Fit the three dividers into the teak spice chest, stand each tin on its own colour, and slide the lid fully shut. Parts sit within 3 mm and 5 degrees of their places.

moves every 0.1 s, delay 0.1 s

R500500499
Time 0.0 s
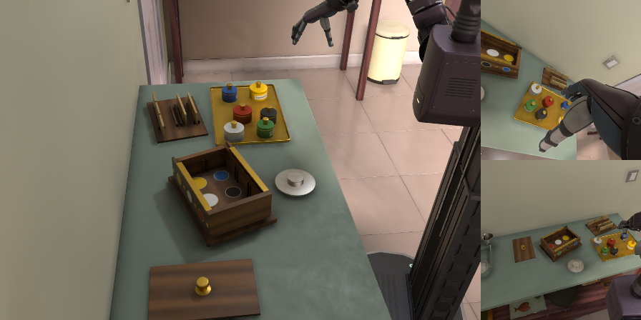C539 R549647565500600500401500516080t513490603i518589604m503590605r489590602l476588586e608592618

hold
Ri501500500r500491501l500498501
Rm501500500r500464495l502480506
Ri502500500m502500500r502447473l505455497
Rr502458456l506449473
Rr502481463l503469461
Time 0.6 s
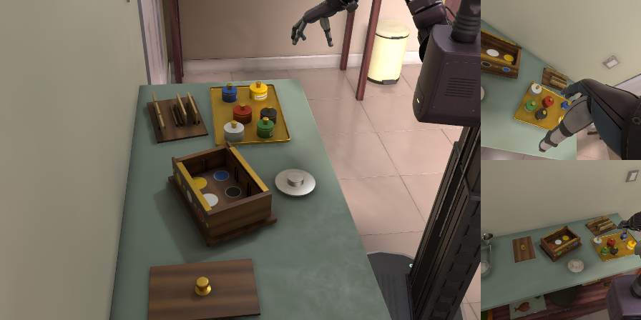C539 R549647565500600500401500516080t513490603i519589604m504590605r489552595l478564591e608592619

Rl501490471
Rl500500487
Rr500500496l501500495
B500499504
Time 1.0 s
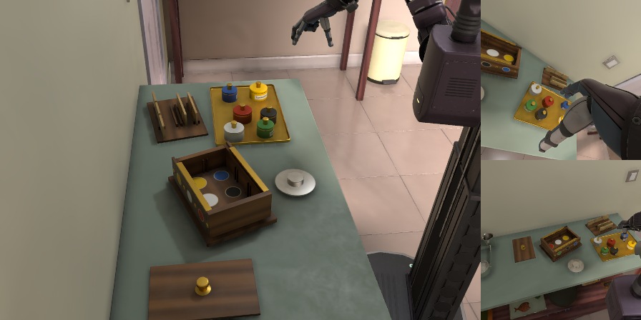C539 R549647565500600500401500516080t513489603i520589604m505590605r491533558l482532552e608592619

Rr500500498 B502497515
B504494530
R499500499 B505491543
B506488555
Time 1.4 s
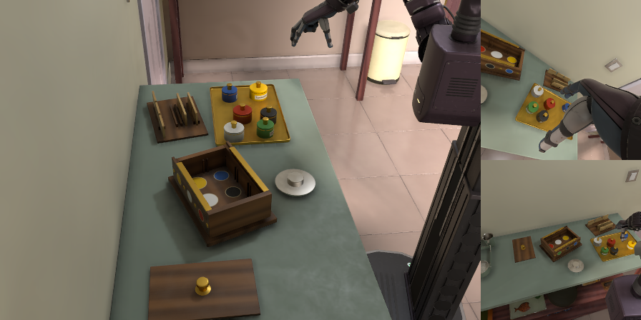C539 R547647562500600500401500512080t513489603i520589604m505590605r491533556l482532550e604592618

B508487564
B509486569
B509485572
B508485571
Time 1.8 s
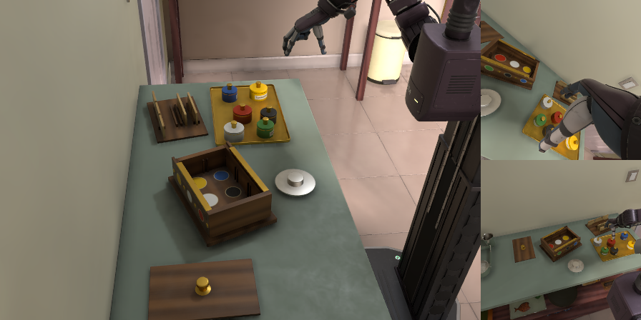C539 R541647546500600500400500490080t513489603i520589604m505590605r491533556l482532550e582592612

B508486569
B507488561
B506490551
B505492539
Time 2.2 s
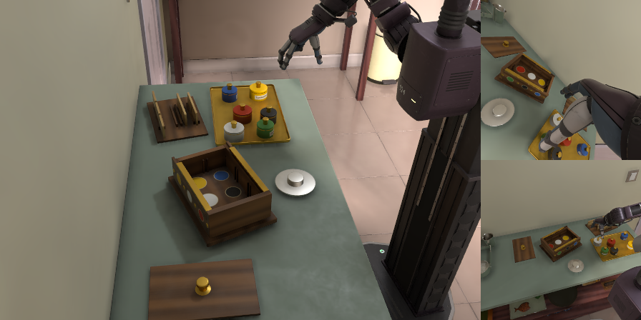C539 R538647532500600500404500473080t513489603i520589604m505590605r491533556l482532550e569592605

B503494526
B501497512
B500498509
B500496518
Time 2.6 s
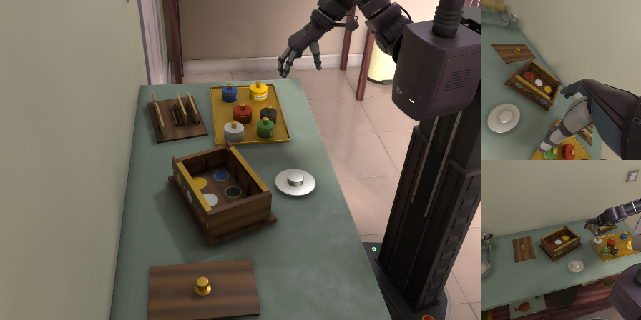C539 R537647525500600500406500465080t513489603i520589604m505590605r491533556l482532550e562592600

B500492533
B500488547
B500486558
B500484567
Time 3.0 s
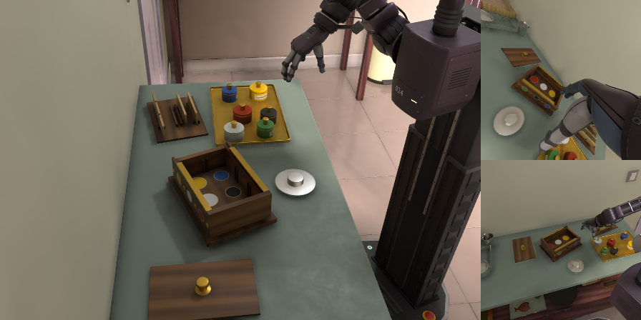C539 R540647517500600500411500454080t513489603i520589604m505590605r491533556l482532550e554592594

B500483572
B500482574
B500483571
B500484566
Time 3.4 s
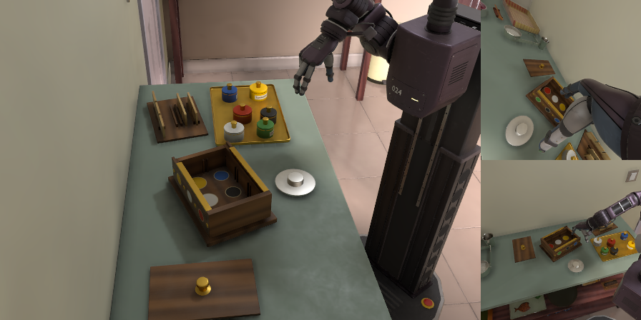C539 R546647503500600500423500436080t513489603i520589604m505590605r491533556l482532550e543592580

B500486558
B500489547
B500492535
B500495520
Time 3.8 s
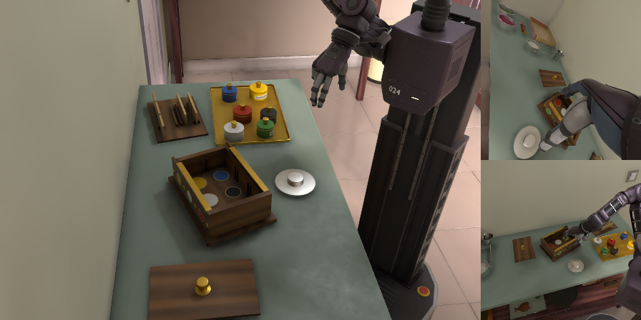C539 R552647493500600500434500425080t513489603i520589604m505590605r491533556l482532550e538592570

hold
hold
hold
hold
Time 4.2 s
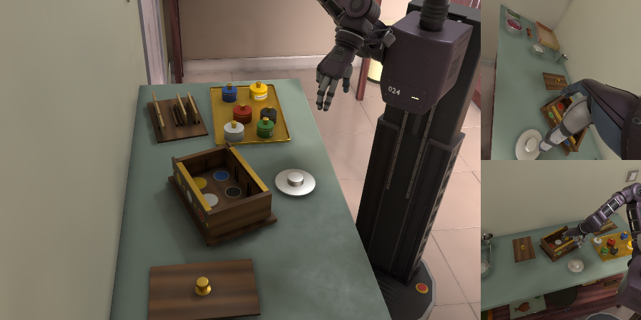C539 R554647491500600500436500423080t513489603i520589604m505590605r491533556l482532550e538592569

hold
hold
R502500500500500499500
R506502499499501494500
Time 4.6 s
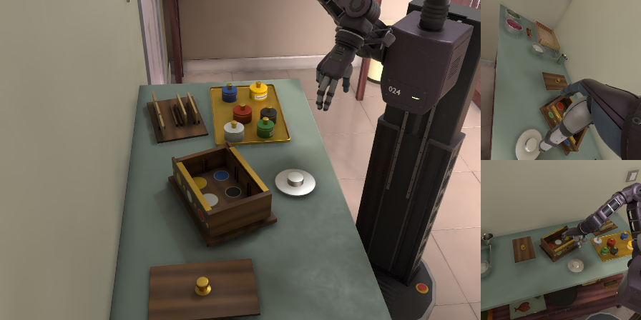C539 R554647491500600500436500423080t513489603i520589604m505590605r491533556l482532550e537592570

R511506498498503487500
R516508498497505479500
R521508498497507471500
R525505497496510462500
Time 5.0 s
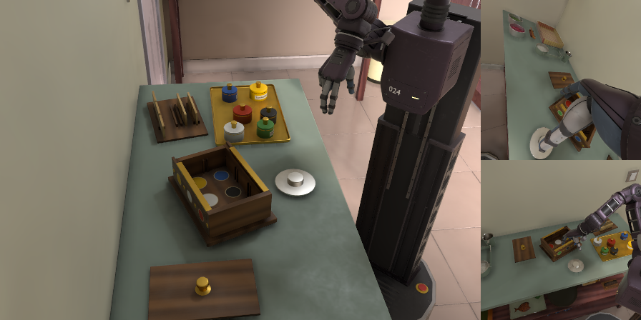C539 R559649491521598497434512426080t513489603i520589604m505590605r491533556l482532550e533597570

R528500496496513454500
R527492494496517447500
R521481493497521441500
R510470491499526434500
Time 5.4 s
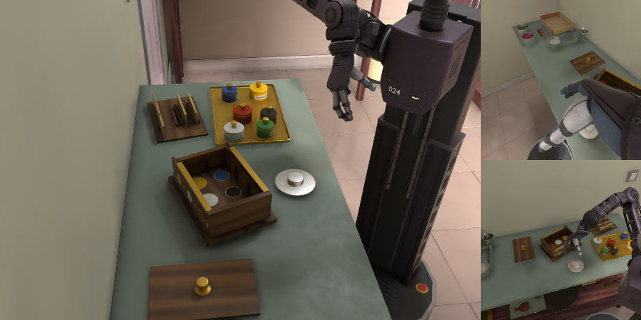C539 R570648489568572485438545436080t513489603i520589604m505590605r491533556l482532550e525606573

R493462490501530428500
R470458489502534424500
R444459491504537421500
R418468497506539417500
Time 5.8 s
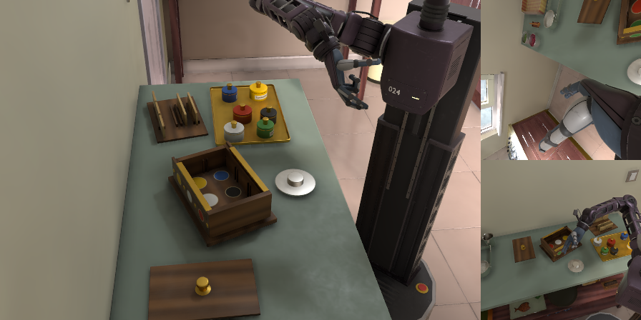C539 R565629483581480445492589455080t513489603i520589604m505590605r491533556l482532550e516628585

R395483507507541413500
R378505521507543412500
R369528539507544412500
R374549558505545415500
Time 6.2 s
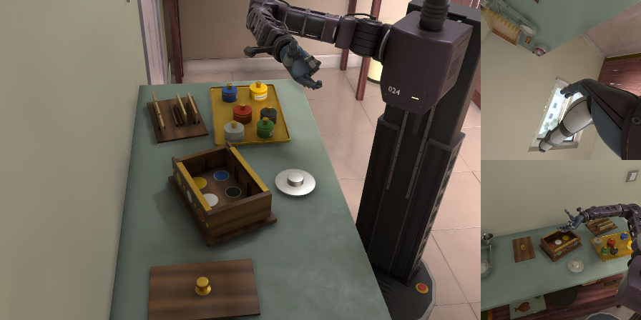C539 R519624487484443419561559447080t513489603i520589604m505590605r491533556l482532550e517644603

R385562576502546418500
R407564587499545426500
R429560592496543433500
R449555594494542438500
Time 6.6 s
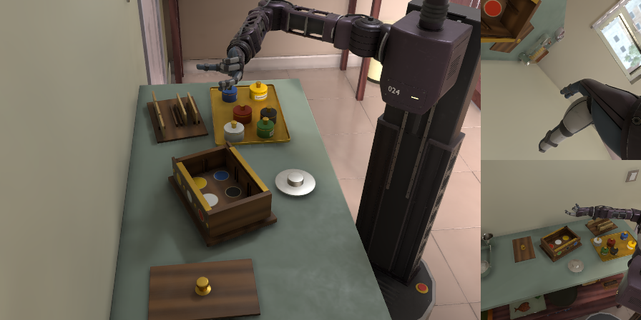C539 R477647513414500448552499414080t513489603i520589604m505590605r491533556l482532550e524648618

R468550593492540443500
R485543589491539448500
R499533581491537454500
R508524571491534459500
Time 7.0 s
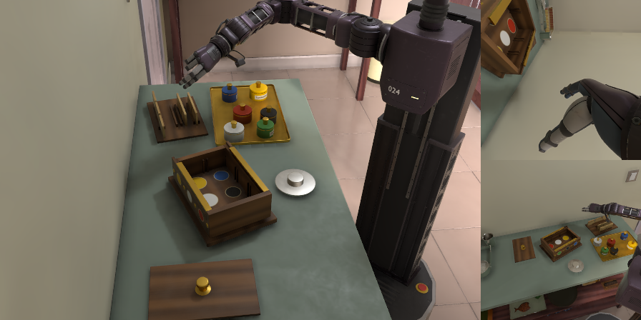C539 R462669551426567492486473405080t513489603i520589604m505590605r491533556l482532550e535648631

R515516560491531464500e523464515
R518508550492528468500e521457511
R521502542493526471500e519461508
R520498533493522476500e516476506
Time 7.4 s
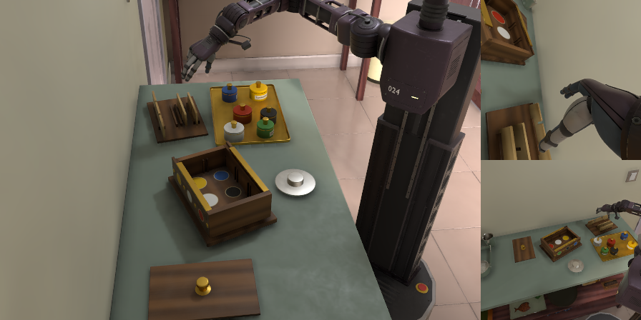C539 R468678580474596505432485428080t513489603i520589604m505590605r491533556l482532550e546635639

R517498522494516483500e512487505
R513497516496512487500e509490503
R510497510497508491500e505492501
R506498505499504495500
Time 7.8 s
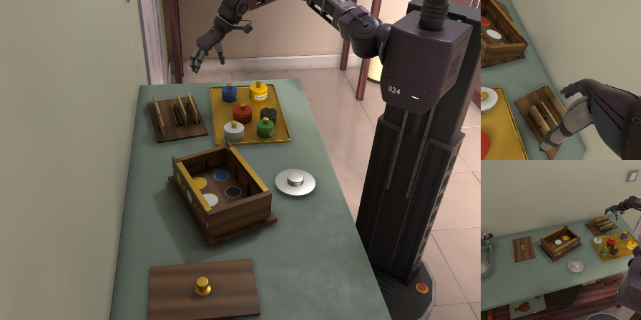C539 R475677588495600501417497444080t513489603i520589604m505590605r491533556l482532550e550631640

hold
hold
hold
R500500498500500500500
R499500498t500506501i500492501m500493500
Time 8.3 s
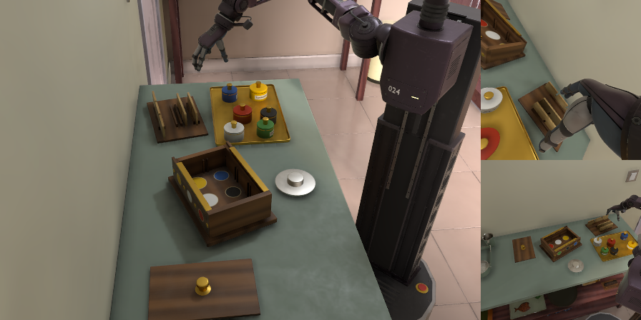C539 R476677589500600500415500447080t513489603i520589604m505590605r491533556l482532550e550630640

R493504497501501500500t500512501i500485501m500488500
R484508496502503500500t500514501i500487501m500488500
R473514494503504501500t500512500i500489500m500488500
R463519493504506502500t500512500i500489500m500488500
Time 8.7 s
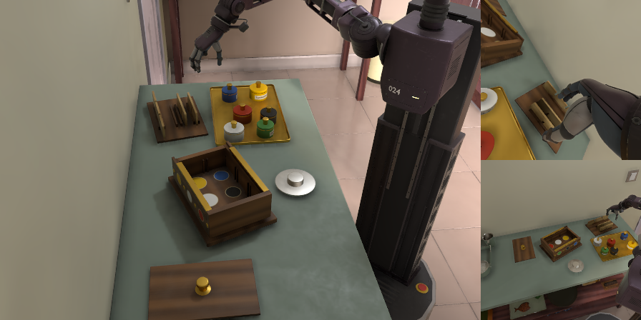C539 R472679589500600501414501449061t513502605i520575606m505577605r491533556l482532550e548631639

R457522492505507503500t500513500i500490500m500488500
R454524491505509503500t500503500i500501500m500499500r500501500
R453524490506509503500t501514498i500495499m500494499r500501498l500501499
R453524491506509503500t500503500i500496500m500495500r500501500l500501500
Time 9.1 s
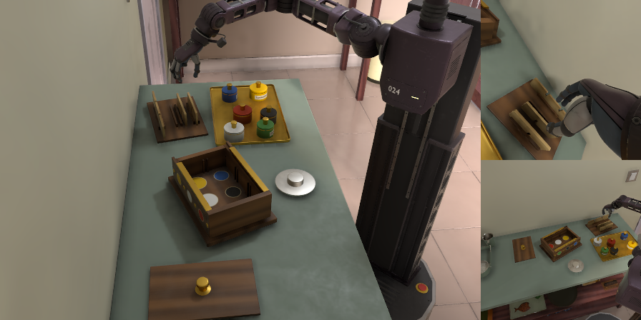C539 R452689586498600509409501460039t513515604i520566606m505567605r492534555l482533550e532642627

R456523492505508503500t500502500m500495500
R462521493505507503500t500510498i499494499m500494499r500500499l500500499
R469518493504505503500t500499500i500499500m500499500r500499500l500499500
R477514494503504503500i500501500
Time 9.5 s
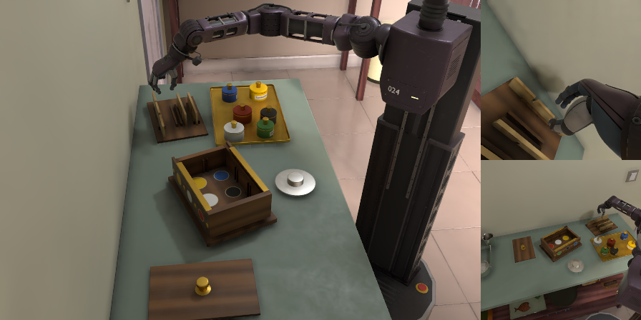C539 R436698583496599515405501469024t513523603i519559605m505560605r492534555l482533549e521655612

R485509496502502502500r500500501
R491505498m500501500
hold
hold
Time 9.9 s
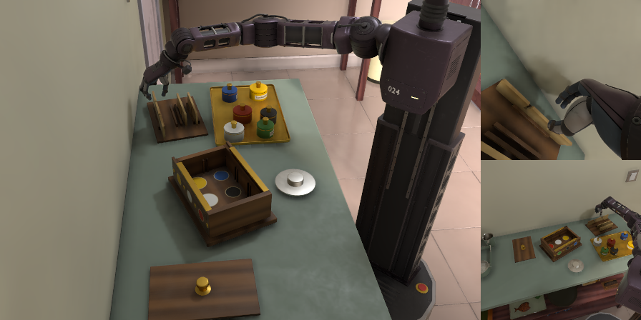C539 R432701582495599517405501470032t513517604i520562605m505561605r492534556l482532550e519658606

hold
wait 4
R502498499
hold
hold
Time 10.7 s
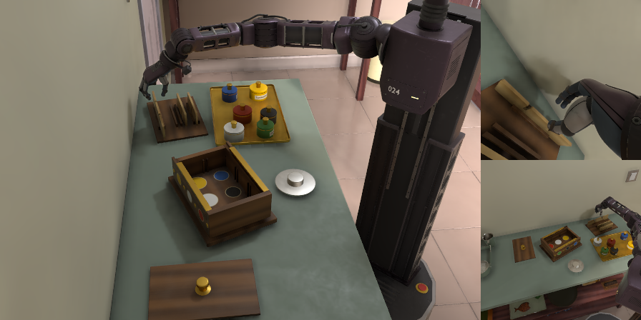C539 R432700582495598517405500470032t513517604i520562605m505561605r492534556l482532550e519658606

hold
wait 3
R502506501t500505500i500495500m500495500
R503513501
R503521502500501500500t500505500i500495500m500495500
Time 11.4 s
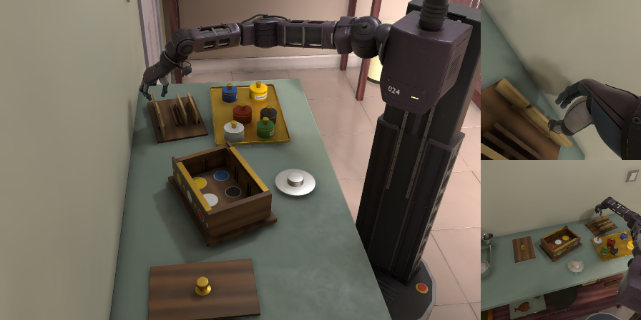C539 R432703582495598517405500470025t513520604i520558605m505558605r492534556l482532550e519659606

R503524501t500505499i500497499m500498499r500500499
R503523501t501516495i499492497m500493497r500500498l501501498
R502518500t500504499i500497499m500498499r500500499l500501500
R502512500t501509497i500495499m500495499r500500498l500501499
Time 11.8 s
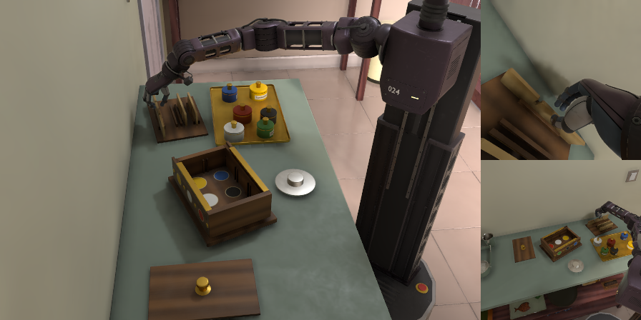C539 R432711583495599517404500471009t513530602i519552604m505553603r492534555l482533549e519661606

R502508499t499492503i501504502m500503502r500500501l500500501
hold
hold
R501499500
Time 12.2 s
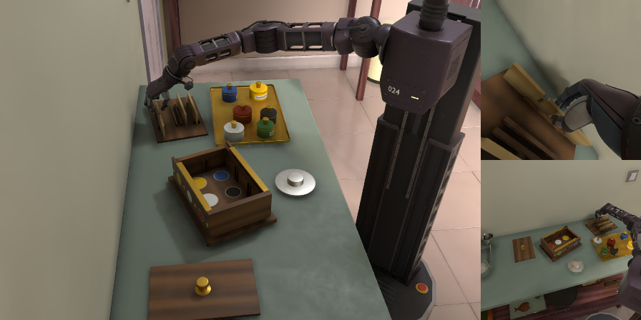C539 R432714583495599517404500471016t513525604i520554605m505555605r492534555l482533550e519662606

hold
Rt500499500
hold
Rt500506500i500495500m500495500
Rt500506500
Rt500506500i500494500m500495500
Rt500505500i500494500m500495500
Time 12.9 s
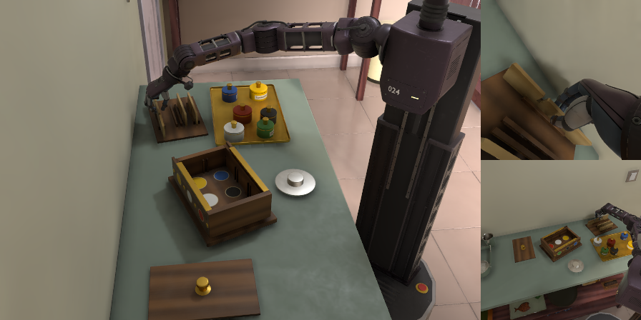C539 R432714583495599517404500471010t512528605i520551606m505551605r492534555l482533550e519662605

Rt500505500i500494500m500495500
Rt500505500i500494500m500495500
Rt500502499i499497499m500499500
Rt501511496i498495497m500497498r500500499
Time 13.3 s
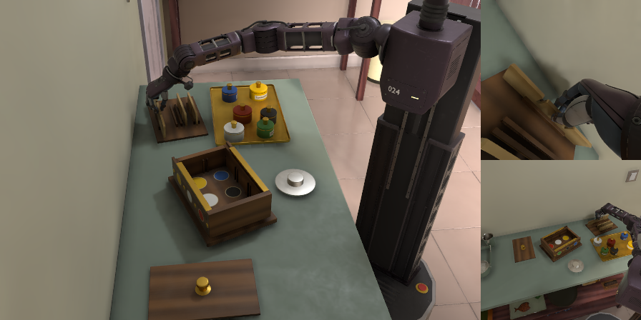C539 R432714583495599517404500471004t512530605i521547606m505547606r492534555l482533550e519662605

Rt502519492i497491496m499493496r500500497l500500498
Rt503523490i497489495m499491495l501500498
hold
Ri498488495m500490495r500500498l501500498
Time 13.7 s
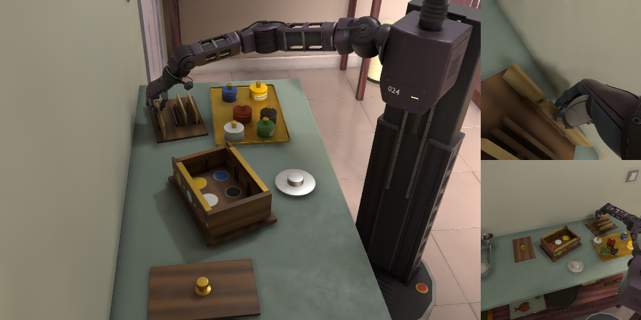C539 R432714583495599517404500471001t512533604i519546606m505547605r492534553l482533548e519662605

Rr500500498
Rr500500498l500500498
hold
Rt502521491r500498501l500500498
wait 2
Rr500498502
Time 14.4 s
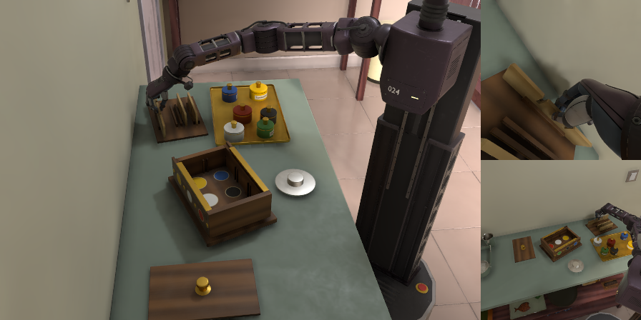C539 R432714583495599517404500471001t513532604i520546606m506546605r492531552l482533544e519662606

hold
Rr500498502
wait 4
R502489499
R502477499
R502461500
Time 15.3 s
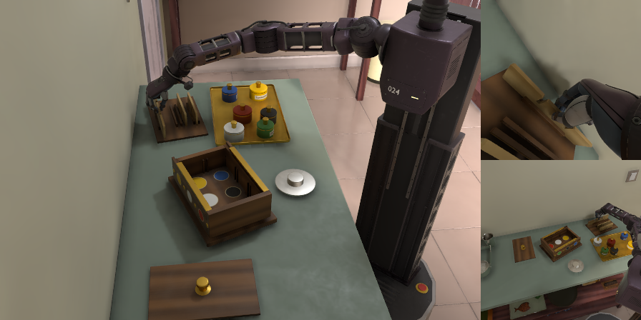C539 R432712583495599517404500471001t513532604i520546606m506546605r492529554l482533544e519661606

R503452499
R507447491
R513452480
R520467466
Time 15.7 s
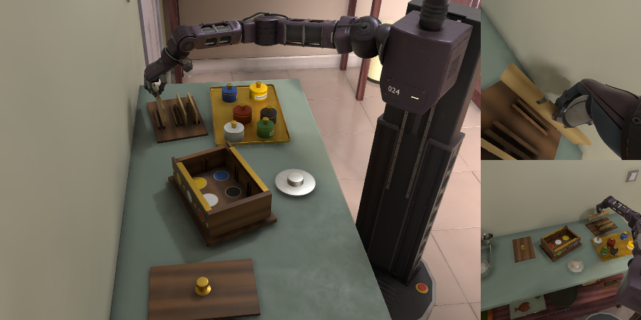C539 R434694581495598517404500471001t512532604i520546606m506546605r492529554l482533544e519656608

R527482455500501500500
R530493449e498500495
R532498447
R531500447
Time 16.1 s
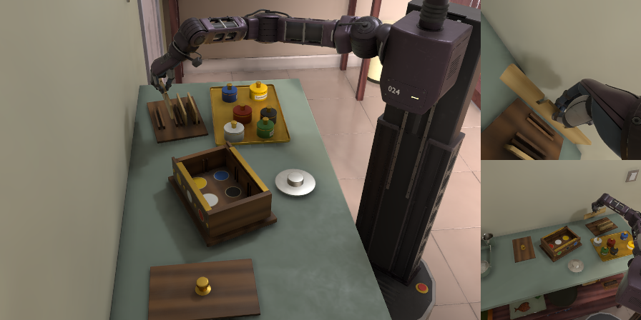C539 R444687563495598517404500472001t512532604i520546606m506546605r492529554l482533544e519655606

R532500447e493501482
R532500446500501500500e492491480
R531499447
R532499447
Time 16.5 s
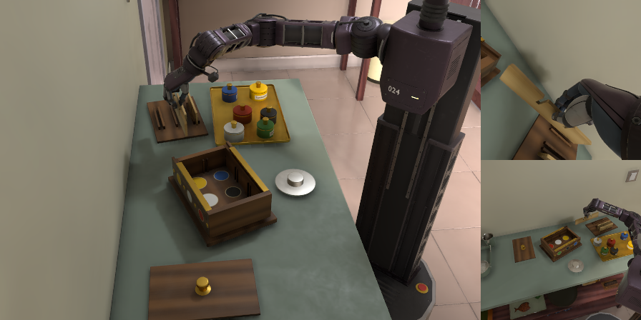C539 R456687542495598517404500473001t512532604i520546606m506546605r492529554l482533544e515653598

R532499448500500499500
R531499449
R531499449500501500500e496469460
R532500448500501500500e499470456
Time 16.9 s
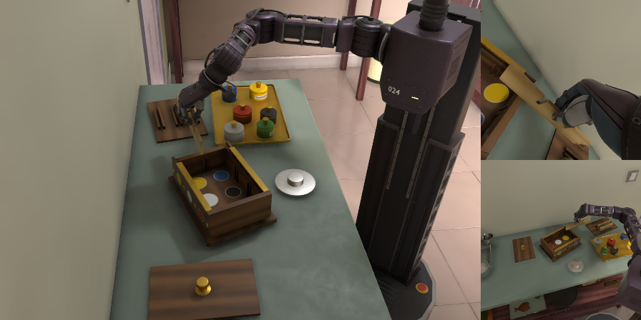C539 R469687521495598517404500473001t512532604i520546606m506546605r492529554l482533544e513642584

R531500449e502473453
R530501451e506476453
R529501453e510475453
R525502460e512478457
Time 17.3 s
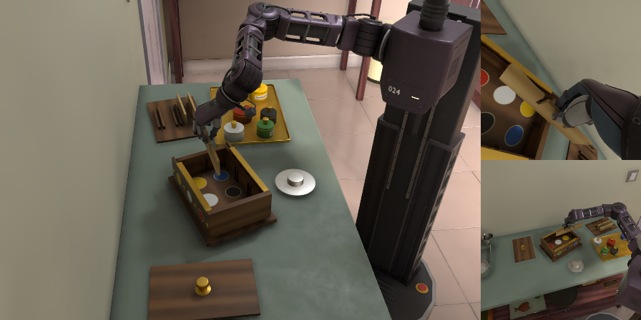C539 R481687501495598517403500474001t512532604i520546606m506546605r492529554l482533544e515631564

R520503469500501500500e512483465
R514503479e508493476
R509502487e505497486
hold
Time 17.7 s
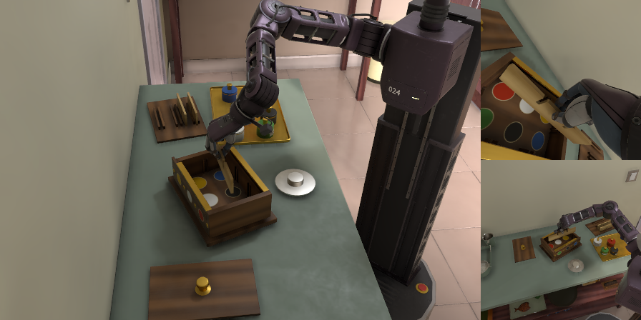C539 R487689490496598517403500475001t512532604i520546606m506546605r492529554l482533544e519627555

hold
R502499500
hold
hold
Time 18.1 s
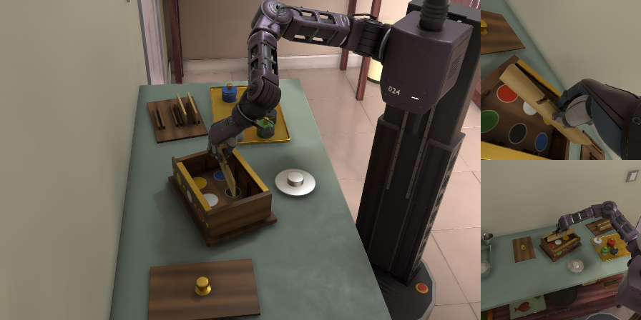C539 R488689489496598517403500475001t512532604i520546606m506546605r492529554l482533544e519627553

hold
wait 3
R500501500500502501500
R499504500500503502500
R499510500
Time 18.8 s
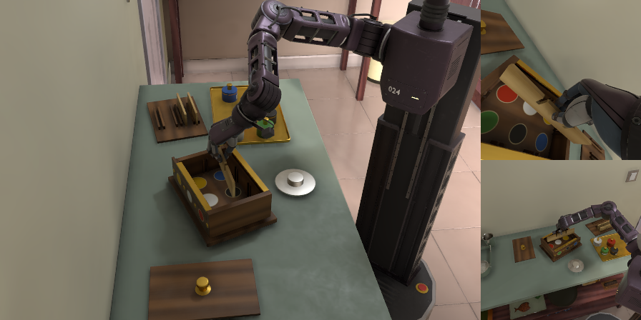C539 R488689489495598517403500476001t512532604i520546606m506546605r492529554l482533544e519627553

R500515500
R501517500500500501500
R502514500500498501500
R503510500500494500500
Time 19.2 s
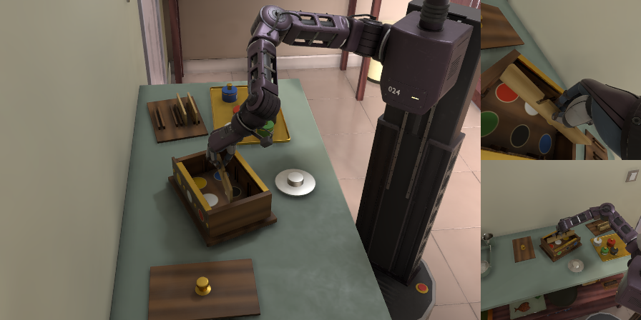C539 R487696489494598517403498476001t512532604i520546606m506546605r492529554l482533544e519631551

R502505500500489500500
R502502500500486500500
R502501501500486500500
R502500500500491500500
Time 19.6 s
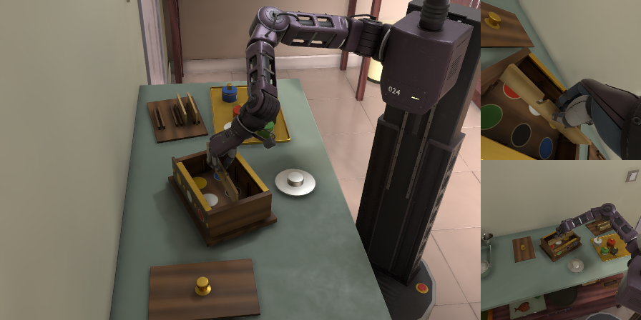C539 R487698489491598516408498461001t512532604i520546606m506546605r492529554l482533544e517632555

hold
hold
hold
hold
